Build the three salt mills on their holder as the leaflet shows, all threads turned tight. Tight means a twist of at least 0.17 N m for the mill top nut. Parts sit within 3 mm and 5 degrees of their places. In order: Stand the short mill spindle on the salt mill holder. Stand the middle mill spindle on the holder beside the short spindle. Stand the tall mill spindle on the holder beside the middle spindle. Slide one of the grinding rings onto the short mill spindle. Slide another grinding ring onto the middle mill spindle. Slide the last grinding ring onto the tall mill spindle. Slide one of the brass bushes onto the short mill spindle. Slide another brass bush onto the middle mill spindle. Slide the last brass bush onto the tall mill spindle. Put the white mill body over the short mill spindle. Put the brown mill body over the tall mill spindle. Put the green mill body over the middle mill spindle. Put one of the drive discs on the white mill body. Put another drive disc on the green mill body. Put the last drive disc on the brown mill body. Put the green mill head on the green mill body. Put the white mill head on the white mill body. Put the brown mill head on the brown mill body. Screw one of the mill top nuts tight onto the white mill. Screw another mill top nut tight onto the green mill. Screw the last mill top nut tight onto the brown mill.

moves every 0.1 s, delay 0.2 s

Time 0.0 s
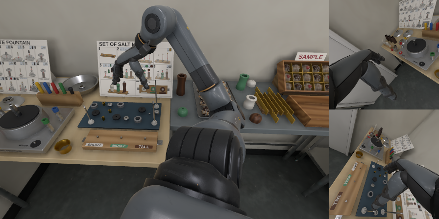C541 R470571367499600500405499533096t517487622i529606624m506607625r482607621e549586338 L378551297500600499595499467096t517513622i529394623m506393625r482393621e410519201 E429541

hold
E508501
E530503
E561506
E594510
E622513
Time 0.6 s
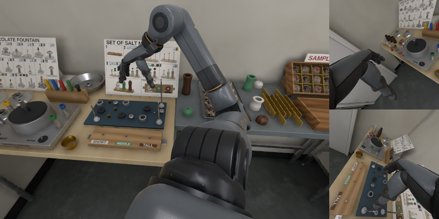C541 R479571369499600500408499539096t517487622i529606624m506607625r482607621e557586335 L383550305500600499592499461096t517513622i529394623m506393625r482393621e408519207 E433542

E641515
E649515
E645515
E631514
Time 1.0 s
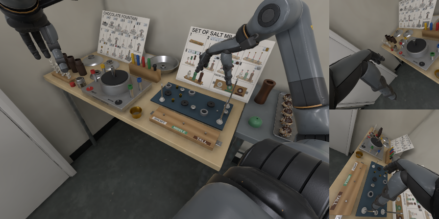C545 R552570361499600500440499580096t517487622i529606624m506607625r482607621e602585293 L437549354500600499560499420096t517513622i529394623m506393625r482393621e410518257 E463545

E606511
E573508
hold
hold
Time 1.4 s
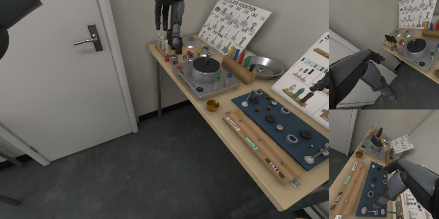C548 R614569315500600501490499600096t517487622i529606624m506607625r482607621e620584231 L512548369499600499510499400096t517513622i529394623m506393625r482393621e438517301 E495548

hold
hold
hold
hold
hold
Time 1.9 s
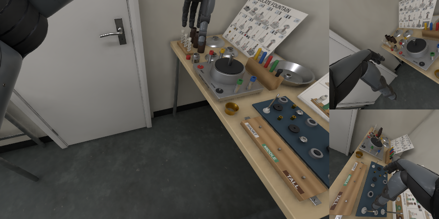C549 R621569304500600501500499600096t517487622i529606624m506607625r482607621e620584220 L525548368499600499501499400096t517513622i529394623m506393625r482393621e445516306 E500549

B503500498
B514500492
B529500483
B543499474
R501503506 B552498468
L502503505 B555498467
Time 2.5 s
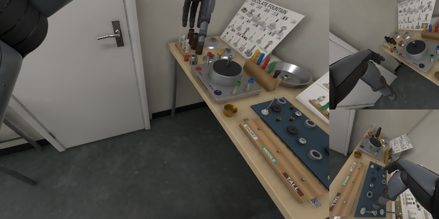C548 R621568305500600501500499600096t517487622i529606624m506607625r482607621e620584222 L525547368500600500500500400096t517513622i529394623m506393625r482393621e445517309 E500549

B551499471
B542499477
B529499483
R499498497 L498497495 B513500492
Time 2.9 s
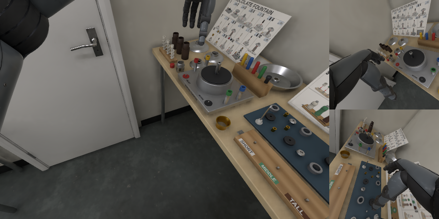C549 R621569304499600500500500600096t517487622i529606624m506607625r482607621e619583218 L525548368499600499500499400096t517513622i529394623m506393625r482393621e445516305 E500549

B503500495
B499500487
B499500472
R501500500 L502501501 B500500459
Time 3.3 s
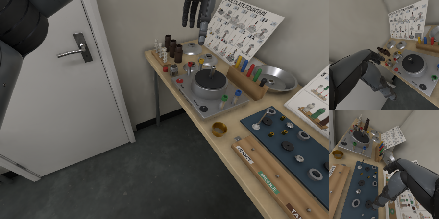C549 R621569304499600500500500600096t517487622i529606623m506607625r482607621e620583219 L525548368499600499501499400096t517513622i529394623m506393625r482393621e445516306 E500549

R503501500 B500500448
B500500440
L501499498 B500500433
B500500428
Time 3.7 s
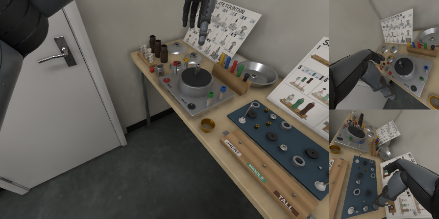C549 R621569304500600501500499600096t517487622i529606623m506607625r482607621e620583219 L525548368500600499500499400096t517513622i529394623m506393625r482393621e445516306 E500549

B500500424
R500500500 B500500422
L501500500 B500500422
R500500499 B500500424
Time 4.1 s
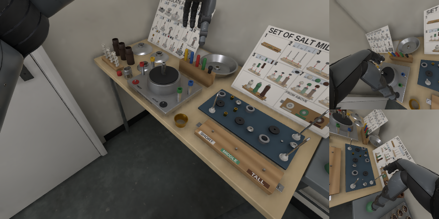C549 R621569304500600501500499600096t517487622i529606623m506607625r482607621e620584220 L525548368499600499500499400096t517513622i529394623m506393625r482393621e445516307 E500549

B500500428
B500500434
L498500500 B500500442
B500500451
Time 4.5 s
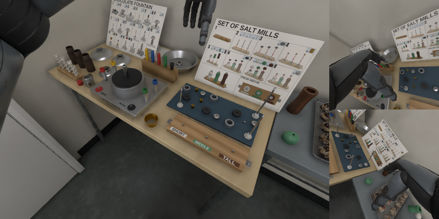C549 R621569304499600501500499600096t517487622i529606623m506607625r482607621e619584220 L525548368499600499500499400096t517513622i529394623m506393625r482393621e445516306 E500549

L498500501 B500500461
R498500501 B500500472
L498500500 B500500485
R498499502 L497500501
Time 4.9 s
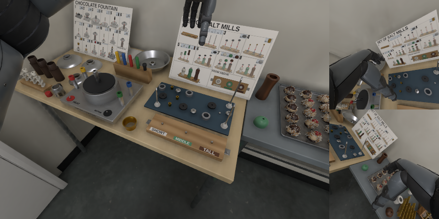C549 R621569304499600501500499600096t517487622i529606623m506607625r482607621e619584220 L525548368499600499500499400096t517513622i529394623m506393625r482393621e445516306 E500549

hold
hold
hold
R501500499
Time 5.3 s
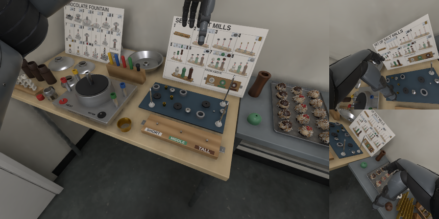C549 R621569304500600501500499600096t517487622i529606623m506607625r482607621e620583220 L525548368499600499501499400096t517513622i529394623m506393625r482393621e445516306 E500549

L501500499
hold
hold
hold
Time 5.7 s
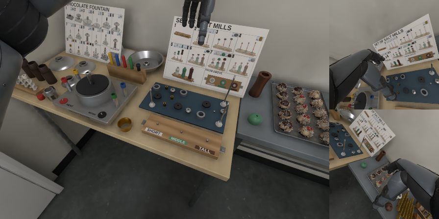C549 R621569304500600501500499600096t517487622i529606623m506607625r482607621e620583220 L525548368499600499501499400096t517513622i529394623m506393625r482393621e445516307 E500549

hold
R499500501500498499500
R497499503500496497500
R495499506500493496500
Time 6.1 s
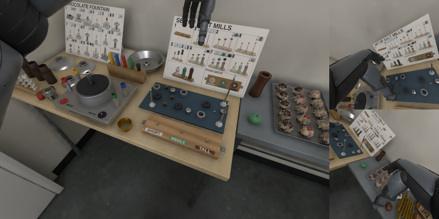C549 R621569304500600501499499600096t517487622i529606623m506607625r482607621e620583220 L525548368499600499501499400096t517513622i529394623m506393625r482393621e445516306 E500549

R494499507501490495500
R493498509501488493500e502499509
R492498511501486491500e503497511
R490498512501484490500e504496511
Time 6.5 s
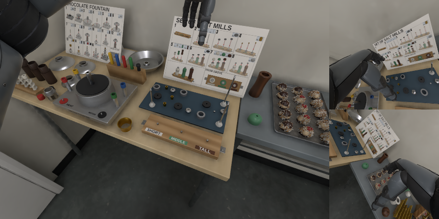C549 R619568307506600502487499599096t517487622i529606623m506607625r482607621e621582221 L525548368499600499501499400096t517513622i529394623m506393625r482393621e445516306 E500549

R488497513501481488500e504495512
R487497515501479486500e504494515
R486497517502477485500
R485496518502475484500
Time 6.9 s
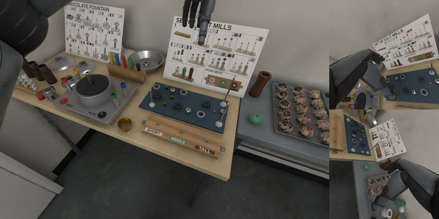C549 R615567313522597507462502592096t517487622i529606623m506607625r482607621e622581226 L525548368499600499500499400096t517513622i529394623m506393625r482393621e445517306 E500549

R485495518502473483500e505489515
R484494519502472481500e504491518
R482493520503470480500e504489518
R481493521503469479500e504487517
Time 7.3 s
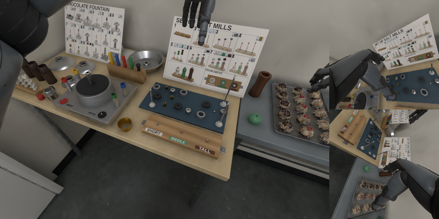C549 R609565321541588522431514571096t517487622i529606623m506607625r482607621e624576233 L525548368499600499501499400096t517513622i529394623m506393625r482393621e445516306 E500549

R481493521503468477500e504485515
R480492520503466476500e503484516
R479492520503465475500e502483516
R479492520503465475500e502482514
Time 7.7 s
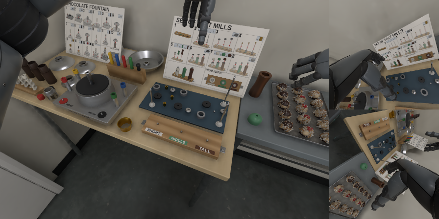C549 R601561331552570548415539535096t517487622i529606623m506607625r482607621e626570241 L525548368499600499501499400096t517513622i529394623m506393625r482393621e445516306 E500549

R478492520503465474500e502481513
R478492519503464473500
R479492518503463472500
R480493516502463472500
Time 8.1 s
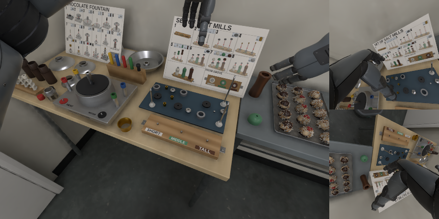C549 R592557341542548577429571494096t517487622i529606623m506607625r482607621e627561247 L525548368499600499501499400096t517513622i529394623m506393625r482393621e445516306 E500549

R481494514502464471500
R482495512502464471500e498476505
R484497511500465471500e500475500
R487497509499465472500e498474500
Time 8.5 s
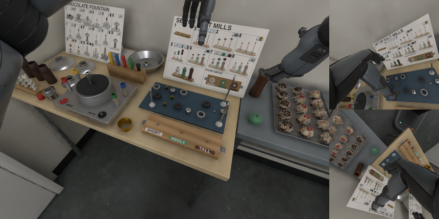C549 R582554348512533593477593470096t517487622i529606623m506607625r482607621e627551252 L525548368499600499501499400096t517513622i529394623m506393625r482393621e445516306 E500549

R489498507499466472500e498477498
R492500505499467472500e497477496
R496501503498468472500e497478494
R500501501497469473500e496477492
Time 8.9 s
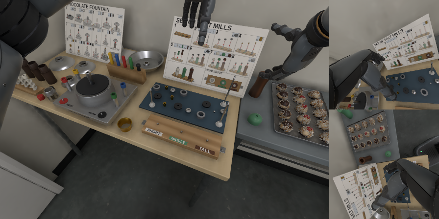C549 R575553352478536591534590472096t517487622i529606623m506607625r482607621e626540252 L525548368499600499501499400096t517513622i529394623m506393625r482393621e445516306 E500549

R503502499496470474500e496479490
R506502497495471475500e496481489
R510502495495473476500e496483487
R513502494495474477500e496484485
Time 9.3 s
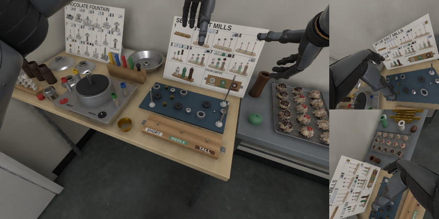C549 R575555352458554573575566494096t517487622i529606623m506607625r482607621e625531249 L525548368499600499501499400096t517513622i529394623m506393625r482393621e445516306 E500549

R515503492494475478500e496485485
R517502491494476479500e496487484
R518501490494477480500
R519501489494479481500
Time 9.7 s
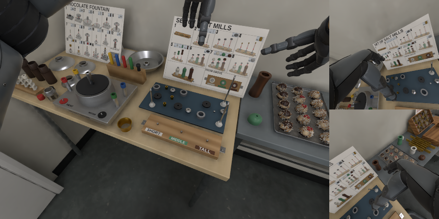C549 R581557348456574551590538522096t517487622i529606623m506607625r482607621e623524243 L525548368499600499500499400096t517513622i529394623m506393625r482393621e445516306 E500549

R521502488493480483500e496493483
R522502487493481484500e497496483
R522501487494482485500e497497483
R520502487495483487500e497498484
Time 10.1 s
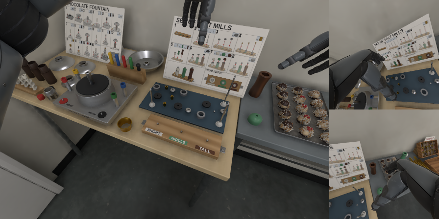C549 R590558343466589530586516548096t517487622i529606623m506607625r482607621e621519235 L525548368499600499501499400096t517513622i529394623m506393625r482393621e445516306 E500549

R520502487495485488500e497499485
R519501487495486489500e497499486
R518501488495487490500e497500487
R517502489496488491500e498502487
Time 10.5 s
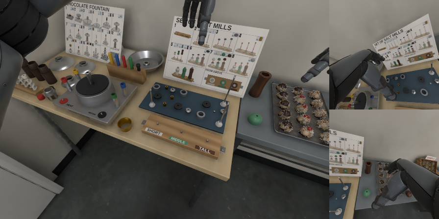C549 R600559337479596516574505567096t517487622i529606623m506607625r482607621e620519228 L525548368499600499500499400096t517513622i529394623m506393625r482393621e445516306 E500549

R515502489496489492500e498502488
R514501490496490493500e498501489
R512502490497491494500e498502491
R510501492498492495500e498503491
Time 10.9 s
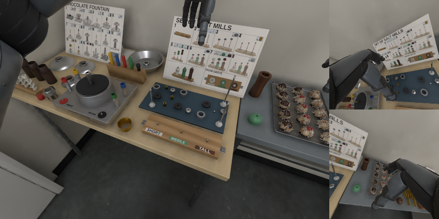C549 R607560331489599507561501580096t517487622i529606623m506607625r482607621e619519222 L525548368499600499501499400096t517513622i529394623m506393625r482393621e445516306 E500549

R509501493498494495500e499503494
R507501494498495496500
R505501496498496497500
R504501497499497498500
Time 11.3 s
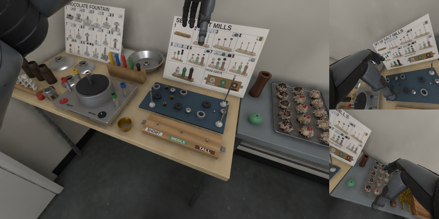C549 R612560328497600503552499586096t517487622i529606623m506607625r482607621e618520218 L525548368499600499500499400096t517513622i529394623m506393625r482393621e445517306 E500549

R502501498
hold
hold
hold
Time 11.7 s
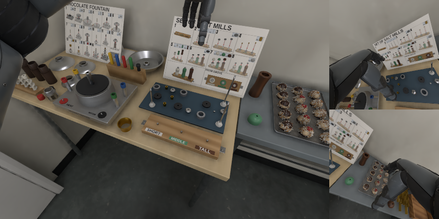C549 R613561327499600502548499588096t517487622i529606623m506607625r482607621e618520217 L525548368499600499501499400096t517513622i529394623m506393625r482393621e445516306 E500549

Rm500496500
Rm500476498r501485501
Rm500450481r504457493
Ri500499500m500444457r505438466
Rm500464457r503451449
Rm500486473r501477457
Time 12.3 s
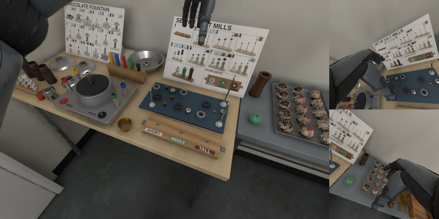C549 R613561327499600502548499588084t517487622i529606624m506568615r485576619e618520217 L525548368499600499501499400096t517513622i529394623m506393625r482393621e445516306 E500549

hold
Rm500499495r500499493
Rt500501500i500496501r500500496 L499500500
R491504502500501501500t500507502i499488502 L490501497500499500500
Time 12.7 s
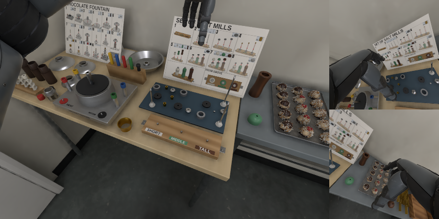C549 R613561327499600502548499588071t517487622i529605624m506544579r487540570e618520217 L525548368499600499501499400096t517513622i529394623m506393625r482393621e445516306 E500549

R478510505501503502500t500512502i499484499 L477504493500498500500
R465516509502506502500t500514501i499487496 L462506490500496500500
R455520512503507503500i499489490 L451507487500495500500
R451522513503508504500t500506500i499489486 L447508486500495500500
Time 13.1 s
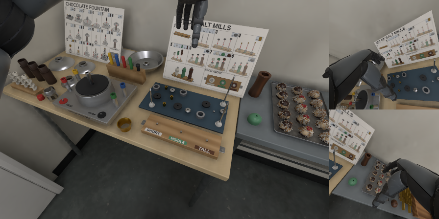C549 R607564328497600503551499586056t517495623i528590624m506544575r487540567e618520218 L518549366499600500503500400096t517513622i529394623m506393625r482393621e439517306 E500549

R452522513503508504500i499489489 L448508485500495500500
R453523512504508504500t500501496i500495494 L449508485499494500500
R452523512504508504500t500506492i500497498 L449508485499494500500
R452523512503508504500t500512484i500497499 L448508484499495500500
